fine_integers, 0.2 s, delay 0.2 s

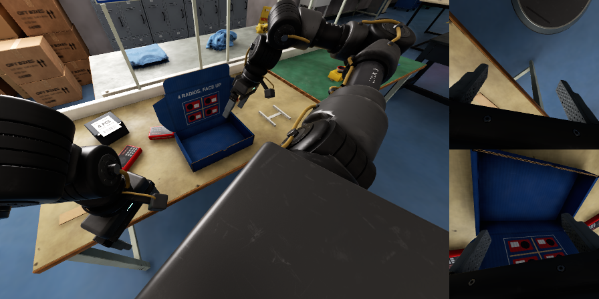R 379 -479 174, 29 26 -92, -9 97 24, 104. L 318 -30 155, 0 0 -100, -30 95 0, 101. Base. Head -52 51. Camera 97 -60 553, 39 -50 -78, -79 -61 0
37897,-47910,17366,-708,28140,3660,10400,31773,-3032,15544,4780,-31033,-31,10100,0,0,0,-9089,8888

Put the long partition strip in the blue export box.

38156,-46671,17828,-993,27055,4584,10400,32257,-2912,15446,6321,-30751,-36,10100,-5,0,-2,-9090,8888
